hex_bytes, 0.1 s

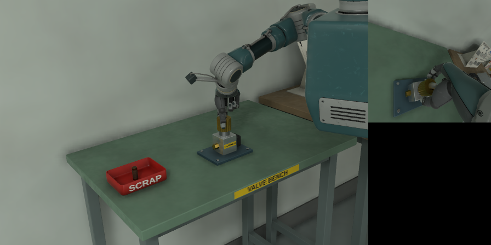R 94 488 1220, 1 100 0, 7 0 100, 53, tips 15 13 124, 23 81 125, 6 81 125, -10 40 64, -22 39 58. Base. Camera 604, -2 37 93, 100 6 0

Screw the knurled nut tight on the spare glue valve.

7F87F48067F97F854470A800800800800800800800800800800800800800800800800800800
